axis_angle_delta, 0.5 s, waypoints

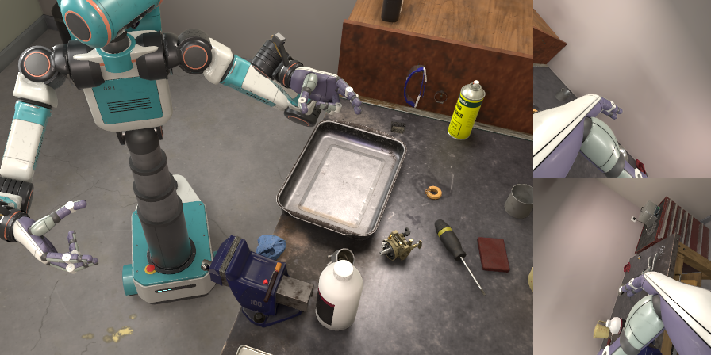R 617 -59 334, -8 99 14, 95 12 -30, 93, tips 15 -10 122, 24 103 119, 6 105 123, -9 33 84, -20 35 78. L 445 458 414, 100 -7 2, -7 -100 5, 93, tips 15 10 122, 24 -103 119, 6 -105 123, -9 -31 79, -18 -33 70. Camera 1267 183 1174, -65 11 -75, 17 98 -1

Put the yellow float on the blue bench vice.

right position: 0.0 0.0 0.0; thumb: 0.0 0.0 0.0; index: 0.0 0.0 0.0; middle: 0.0 0.0 0.0; ring: 0.0 -0.1 -0.6; little: 0.2 -0.2 -0.7
left position: 0.0 0.3 0.5; rotation: 0.65 0.52 -0.55 6.7; gripper: 8.2; thumb: 0.0 -1.1 0.0; index: 0.0 0.9 0.3; middle: 0.0 1.1 0.0; ring: 0.0 0.0 0.0; little: 0.1 0.0 0.0
